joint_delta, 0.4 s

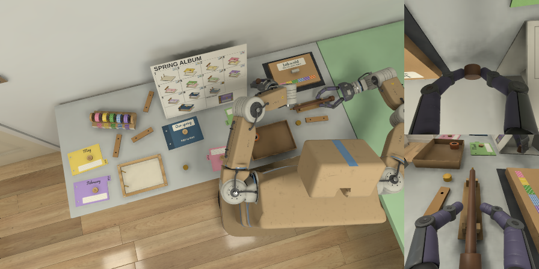R joints 91 38 -103 53 -66 70 102, 448 -214 43, -20 87 -45, 98 22 0, 27, tips 0 -22 146, 0 21 147. L joints 114 -8 -118 76 -69 -11 97, 560 81 51, 60 14 -79, -21 98 1, 21, tips 0 21 145, 0 -17 145. Torso joints 388. Base. Camera 1 400 1264, 24 -2 -97, -5 -100 1

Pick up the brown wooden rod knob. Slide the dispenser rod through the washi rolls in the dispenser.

R486490487482516508494488t500505500i500494500 L500500500500500500500485t500481492i500527487 B500500500
